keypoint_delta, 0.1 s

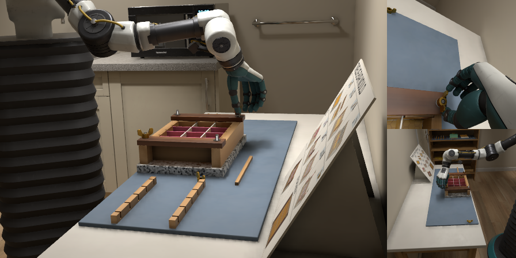R 118 278 1321, 0 100 0, 65 0 76, 28, tips 12 28 124, 21 71 126, 4 71 125, -13 71 121, -27 73 109. Base. Camera 387, -1 24 97, 100 4 0

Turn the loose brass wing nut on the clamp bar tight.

R486500520496500497506500505t501493501i500501500m500500500r500500500l499500500 B500500500
